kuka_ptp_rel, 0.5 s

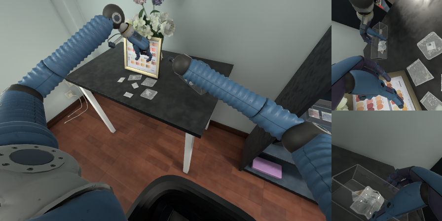R joints 73 -1 -74 90 8 -103 102, 764 261 43, 34 15 -93, 85 -46 24, 87, tips 15 -11 144, 23 92 142, 6 91 142, -10 92 138. L joints 43 71 -18 109 86 -80 -50, 671 544 142, 25 29 -92, -36 91 19, 28, tips 16 -11 144, 15 -72 142, 6 -35 78, -9 -31 70. Torso joints 233. Camera 132 49 529, 53 37 -76, 50 -86 -7

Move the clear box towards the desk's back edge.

R: PTP_REL {A1 0.72, A2 -0.20, A3 0.38, A4 0.14, A5 0.53, A6 -0.67, A7 -0.38}
R: GRIP(69.0)
R: SET_thumb({thumb_x -0.1, thumb_y 3.5, thumb_z 0.5})
R: SET_index({index_x -0.4, index_y -2.8, index_z -0.4})
R: SET_middle({middle_x 0.0, middle_y -2.1, middle_z -0.2})
R: SET_ring({ring_x -0.2, ring_y -3.6, ring_z -0.7})
L: GRIP(27.6)
